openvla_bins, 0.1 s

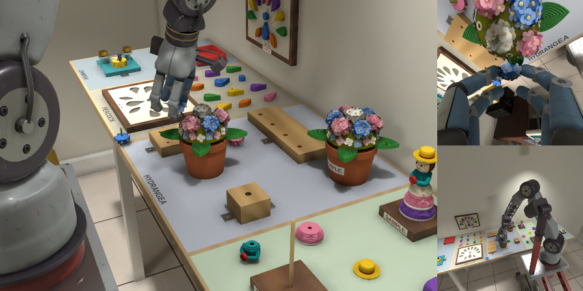R -96 -83 1051, -19 73 66, -28 60 -75, 29, tips 18 -23 147, 18 22 147, -18 17 145, -18 -18 145. Base. Camera 585, -4 -87 -48

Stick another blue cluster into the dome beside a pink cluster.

130 131 130 128 128 128 29 128 128 128 128 128 128 128 128 128 128 128 128 128 128 128
